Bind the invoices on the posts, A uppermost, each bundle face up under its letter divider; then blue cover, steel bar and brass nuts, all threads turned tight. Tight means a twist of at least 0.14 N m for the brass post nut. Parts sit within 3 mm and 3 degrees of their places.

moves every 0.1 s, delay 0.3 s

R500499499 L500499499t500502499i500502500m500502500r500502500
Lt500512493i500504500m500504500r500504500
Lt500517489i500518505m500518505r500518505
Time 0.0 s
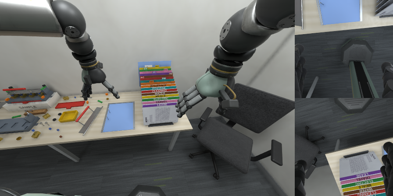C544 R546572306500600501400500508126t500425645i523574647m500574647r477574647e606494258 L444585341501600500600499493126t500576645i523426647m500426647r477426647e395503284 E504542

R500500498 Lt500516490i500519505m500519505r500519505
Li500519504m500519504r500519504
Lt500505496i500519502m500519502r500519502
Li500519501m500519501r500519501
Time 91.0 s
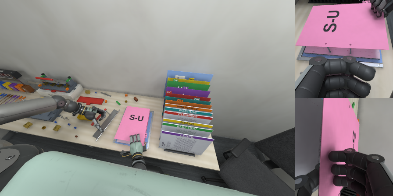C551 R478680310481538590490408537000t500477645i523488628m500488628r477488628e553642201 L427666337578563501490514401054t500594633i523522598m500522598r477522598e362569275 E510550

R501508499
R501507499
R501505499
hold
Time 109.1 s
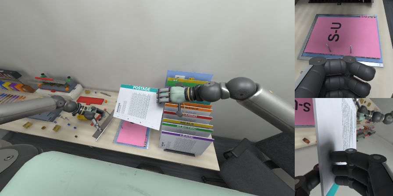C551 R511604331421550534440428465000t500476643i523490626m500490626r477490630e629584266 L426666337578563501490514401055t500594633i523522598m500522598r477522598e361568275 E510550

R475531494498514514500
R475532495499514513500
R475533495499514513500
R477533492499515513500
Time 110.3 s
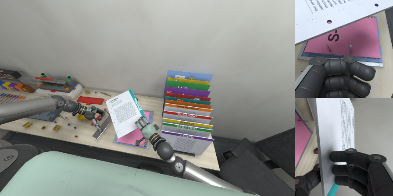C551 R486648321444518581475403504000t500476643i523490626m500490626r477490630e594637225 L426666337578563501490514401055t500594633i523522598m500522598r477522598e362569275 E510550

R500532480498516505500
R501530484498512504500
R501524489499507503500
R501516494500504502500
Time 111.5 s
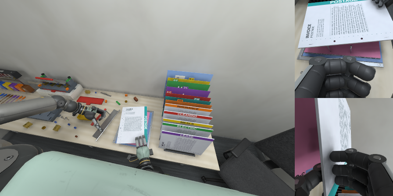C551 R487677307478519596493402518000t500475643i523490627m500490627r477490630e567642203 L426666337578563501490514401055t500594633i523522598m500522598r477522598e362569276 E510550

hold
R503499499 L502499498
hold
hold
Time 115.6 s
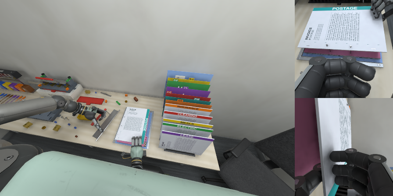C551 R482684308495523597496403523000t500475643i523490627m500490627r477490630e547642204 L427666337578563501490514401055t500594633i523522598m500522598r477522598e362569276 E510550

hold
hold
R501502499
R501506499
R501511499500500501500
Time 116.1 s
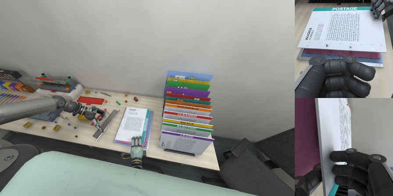C551 R482684308495523597496403523000t500475643i523490627m500490627r477490630e547642204 L427666337578563501490514401055t500594633i523522598m500522598r477522598e362569276 E510550

R500513499
R501511499500500500500
R501508499
R501503499500500500500
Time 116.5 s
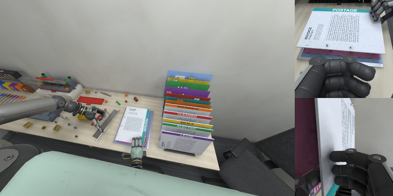C551 R482688308495524597497403524000t500475643i523489627m500489626r477490629e546642204 L427666337578563501490514401055t500594633i523522598m500522598r477522598e362569276 E510550

Ri500496499m500496499r500496495
Ri500494498m500493499r500493492 L501499499
R501502499i500491497m500492499r500491491
Rm500492499r500488489
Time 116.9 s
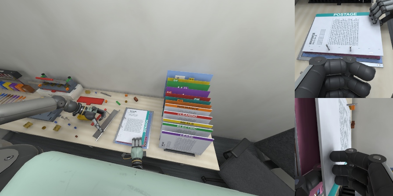C551 R482690309495525597496403525000t500475643i523490627m500490627r477490630e545642205 L427666337578563501490514401055t500594633i523522598m500522598r477522598e362569276 E510550

Ri500490494m500490495
Rt500524489i500492494m500492494r500491492
Rt500508497i500497497m500497497r500497497
Rt500499500i500500499m500500499r500501500
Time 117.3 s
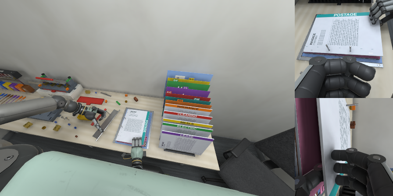C551 R482691309494525597496403525000t500476643i523491631m500491632r477491629e545642205 L427666337578563501490514401055t500594633i523522598m500522598r477522598e362569276 E510550

Ri500501500m500501500
R501502498t500499500m500501500r500501501
R501502495t500499500i500501500m500501500r500501501
R500502490t500496500i500510506m500510505r500510507
R499501483i500511507m500511506r500509506
R498499476t500496500m500508504
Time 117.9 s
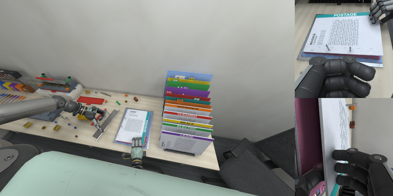C551 R482690309495525597497403525000t500475643i523492631m500492632r477492630e545642205 L427666337578563501490514401055t500594633i523522598m500522598r477522598e362569276 E510550

R503495474501499498500t500497500i500502501m500502501
R510492474502497496500
R522486477504493493500m500499500 L503498499
R533481480505491490500t500501500e556500493 L506497498
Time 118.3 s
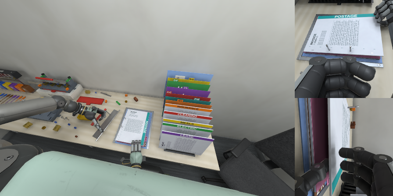C551 R481691301495525597496403524014t500470644i523502637m500502637r477501636e545641201 L427666337578563501490514401055t500594633i523522598m500522598r477522598e362569275 E510550

R541479482505489488500t500501501i500510505m500510505r500511506 L514493495501498499500
R543478483505488487500t500502501i500516508m500517508r500516508 L524487492502497497500
R544478484506488486500i500517508m500518508r500517508 L534481489503496495500
R545480485507489487500t500502501i500513505m500513505r500513505 L541478487503495495500
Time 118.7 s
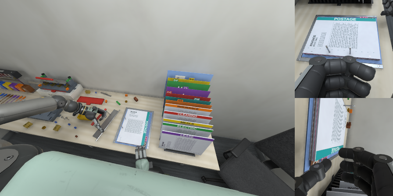C551 R492684291487521597481403518014t500470644i523502637m500501637r477502636e561640195 L428665337578563502491514401055t500594633i523522598m500522598r477522598e362569276 E510550

R547484487507489487500t500502501i500508503m500508503r500508503 L544481492503494495500
R550487488506488487500t500503500i500505501 L545485500503494495500
R552489490506488487500t500503500i500503501r500503501 L545493512503495495500
R553490492506489487500e555458513 L543500523503495495500
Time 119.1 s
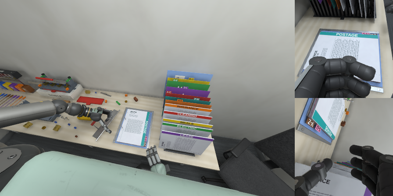C551 R511675285473517595460409505031t500471645i523520645m500520646r477520645e591633195 L443657333581558509498518402055t500594633i523522598m500522598r477522598e360566271 E510550

R553491492506489487500m500501500e550455514 L542505528502496495500
R552491491506488487500 L542506530502496496500e519523531
R551491490506488487500 L541505530503495496500e521521531
R552490490506489487500 L541505530503495496500e523522529
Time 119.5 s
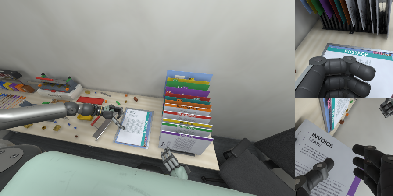C551 R533670280460516590442419488031t500474645i523523647m500523647r477523646e617617199 L462655340584551518507522403055t500594633i523522598m500522598r477522598e362571276 E510550

R551490490506489487500 L541506530502495497500
R552490491506488487500 L541505530502495496500
R551491493506488487500 L540505530503496496500
R551492495506489487500 L540506530503496496500
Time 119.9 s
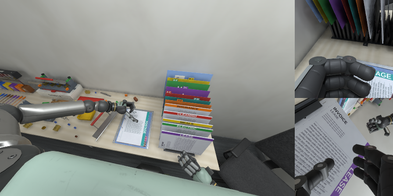C551 R555666276448518583431434471032t500474645i523524647m500524647r477524646e635594203 L481658354586545525515524404055t500594633i523522598m500522598r477522598e371581290 E510550

R550494500506489487500 L540506529503495496500
R550496505506488487500 L539506525503495496500
R550497509506488487500 L536507516502495497500e531519513
R549497511506489487500 L530508507502496497500e525516508
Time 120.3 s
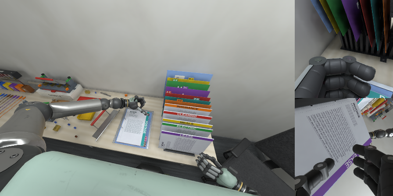C551 R578662273438523574426452453032t500474645i523524647m500524647r477524646e642573207 L499660368587538531522526406055t500594633i523522598m500522598r477522598e385592300 E510550

R547497513505489486500 L520506500502497497500e518513504
R542496516505489487500 L511504497501498498500e510509500
R533494526505490489500
R522492535504492491500 L500500499
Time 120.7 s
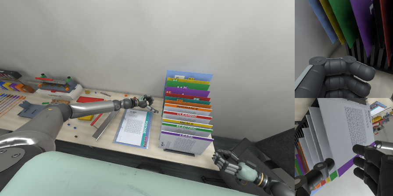C551 R600661277430531565428472436032t500474645i523524647m500524647r477524646e643563209 L514664374587533538529528408055t500594633i523522598m500522598r477522598e398601306 E510550

R514490543503494492500
R509489549502494492500
R507489550502494493500
R506488551502495493500
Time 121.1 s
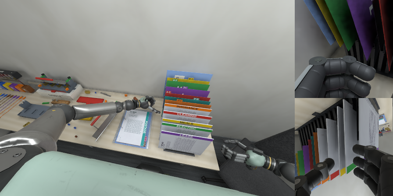C551 R614659290427538557435487425032t500474645i523524647m500524647r477524646e643561211 L516665374586532539531528409055t500594633i523522598m500522598r477522598e400603306 E510550

R504487550502496494500
R502486549501497496500
R498487547500498497500
R495488543
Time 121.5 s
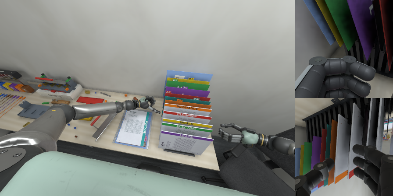C551 R617654313427543553440497420032t500474645i523524647m500524647r477524646e643568215 L516665374586532539531528409055t500594633i523522598m500522598r477522598e400603306 E510550

R495490531
R496493519
R498496508
hold
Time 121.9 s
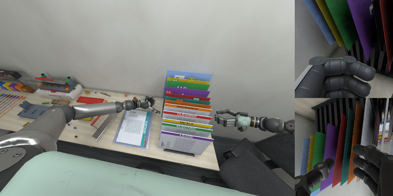C551 R617649333427545551443499418032t500474645i523524647m500524647r477524646e642579227 L516665374586532539531528409055t500594633i523522598m500522598r477522598e400603305 E510550

hold
hold
hold
hold
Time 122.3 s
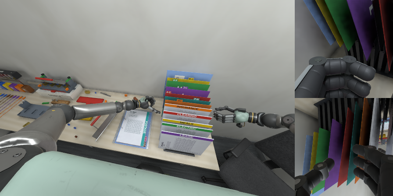C551 R617648337427545551442499418032t500474645i523524647m500524647r477524646e641581232 L516665373586532539531528409055t500594633i523522598m500522598r477522598e400603305 E510550

R497499499
R496499499 L498499500
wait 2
L498499499
hold
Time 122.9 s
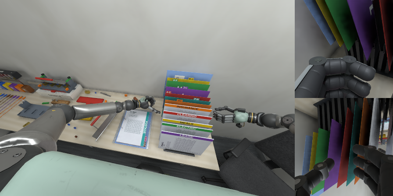C551 R616648337427545551442499418032t500474645i523524647m500524647r477524646e641581232 L516665374587532539531528409055t500594633i523522598m500522598r477522598e400603305 E510550

Rt500483500i500492501m500492501r500492502
Ri500483494m500483494r500483494
Ri500483494m500483494r500483494
Ri500484493m500484493r500483493
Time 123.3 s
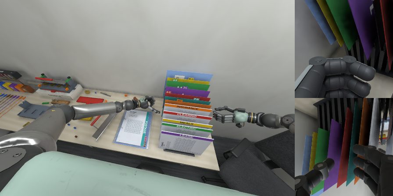C551 R616648337427545551442499418032t500474645i523523647m500523647r477524646e641581232 L516665374587532539531528409055t500594633i523522598m500522598r477522598e400603305 E510550

Ri500485492m500485492r500485492
Ri500485491m500485491r500485491
Ri500487491m500487491r500488491
Ri500491492m500491492r500491492
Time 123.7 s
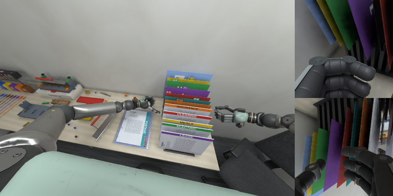C551 R616648337427545551442499418028t500459645i523504640m500504640r477504641e641581232 L516665374587532539531528409055t500594633i523522598m500522598r477522598e400603305 E510550

Ri500494493m500494493r500494493
hold
hold
R496499499 L500498498501498500500
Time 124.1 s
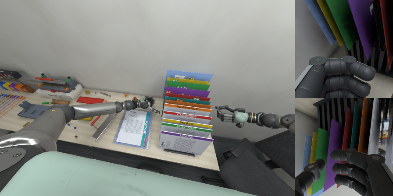C551 R616648337427545551442499418014t500458645i523489630m500489630r477489630e641581232 L516665374587532539531528409055t500594633i523522598m500522598r477522598e400603305 E510550

R492498500 L502498497502496500500
R488498501 L506497495503495501500
R484499501 L511497493503495501500
R483499501 L515497493503495500500
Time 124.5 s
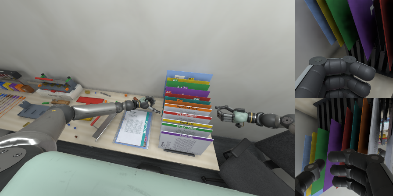C551 R615648337427545551442499418012t500458645i523487627m500487627r477487627e641581231 L516664373586531541533529410055t500594633i523522598m500522598r477522598e400604305 E510550

R483498502 L518498493502496500500
R484499501 L519498494501497500500
R486499501 L518498495501498500500t500500501
R490499501 L513498495501498500500t500499501e511503504
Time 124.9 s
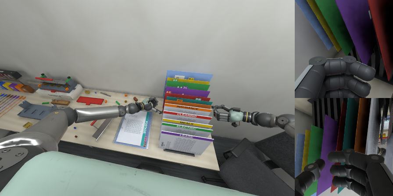C551 R609648338427545551442499418012t500458645i523487627m500487627r477487627e641582231 L522664371582530548539533414055t500594633i523522598m500522598r477522598e402607304 E510550

R493499500 L508499497e508501504
R495499499 L504499498
Lt500498501
Lt500498501
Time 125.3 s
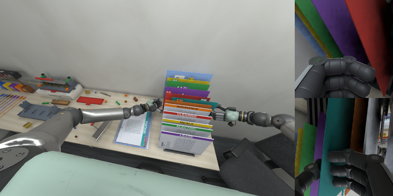C551 R604648339427545551442499418012t500458645i523487627m500487627r477487626e640582230 L529663369580530551541534415055t500594633i523522598m500522598r477522598e407610305 E510550

Lt500499500
Lt500501499
Lt500502499
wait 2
Rt500519500
Rt500521500
Rt500526496
